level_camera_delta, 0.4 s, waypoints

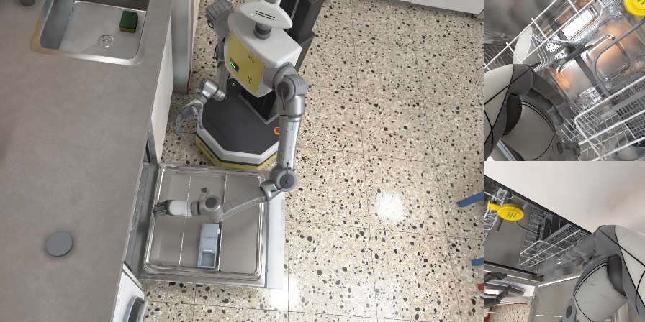R -23 1561 868, 14 10 -99, -91 40 -8, 104, tips 9 -10 133, 25 112 135, 6 113 135, -11 113 131. L -115 1593 476, -61 79 -4, 79 62 5, 31, tips 15 -27 134, 25 -74 135, 6 -74 135, -11 -75 131. Camera 1769, 13 90 41, 99 -14 0

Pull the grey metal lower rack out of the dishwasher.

R500500500i500500500m500500500r500500500 L426507501500504496490t501492499i499506499m500504500r500503500
